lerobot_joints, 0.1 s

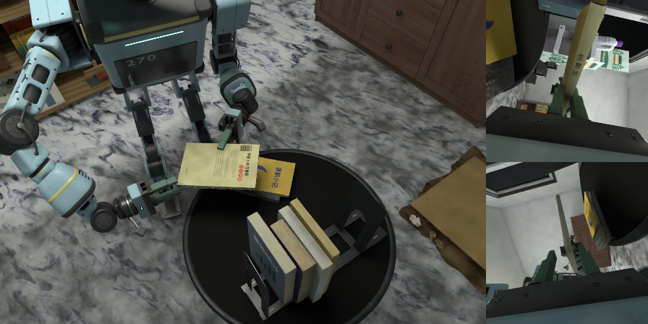R joints 115 31 -135 78 -142 -65 125, 507 -71 140, -12 99 1, 1 1 -100, 43. L joints 6 1 -4 129 67 -40 -156, 428 99 142, 76 -65 -1, -2 -5 100, 13. Torso joints 374. Base. Camera 1188 -82 1100, -57 19 -80, 35 94 -3
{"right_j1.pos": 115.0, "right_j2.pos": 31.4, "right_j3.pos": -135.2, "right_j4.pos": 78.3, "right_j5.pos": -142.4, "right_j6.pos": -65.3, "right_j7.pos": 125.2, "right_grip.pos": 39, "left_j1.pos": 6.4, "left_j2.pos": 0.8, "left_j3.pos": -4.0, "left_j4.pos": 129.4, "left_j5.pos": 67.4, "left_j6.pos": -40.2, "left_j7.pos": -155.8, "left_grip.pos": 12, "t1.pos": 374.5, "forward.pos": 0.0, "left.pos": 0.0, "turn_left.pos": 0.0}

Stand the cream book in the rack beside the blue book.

{"right_j1.pos": 113.8, "right_j2.pos": 38.2, "right_j3.pos": -134.0, "right_j4.pos": 84.2, "right_j5.pos": -141.8, "right_j6.pos": -61.3, "right_j7.pos": 121.5, "right_grip.pos": 39, "left_j1.pos": 10.0, "left_j2.pos": 2.0, "left_j3.pos": -5.0, "left_j4.pos": 130.2, "left_j5.pos": 61.2, "left_j6.pos": -43.3, "left_j7.pos": -154.6, "left_grip.pos": 0, "t1.pos": 374.6, "forward.pos": 0.0, "left.pos": 0.0, "turn_left.pos": 0.0}
